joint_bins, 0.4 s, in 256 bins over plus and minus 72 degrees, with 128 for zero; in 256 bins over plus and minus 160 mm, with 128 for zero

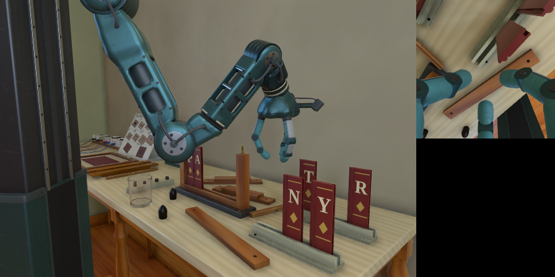R joints -5 17 124 33 -107 152, 448 100 232, 1 6 -100, -60 -80 -5, 36, tips 0 -26 153, 23 13 153, -22 13 152. Torso joints 826. Base. Camera 351 -615 364, -11 99 -13, 99 10 -2

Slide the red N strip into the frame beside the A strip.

137 128 121 125 136 124 62 128 128 128 128 128 128 128 128 128 128 128 128 128
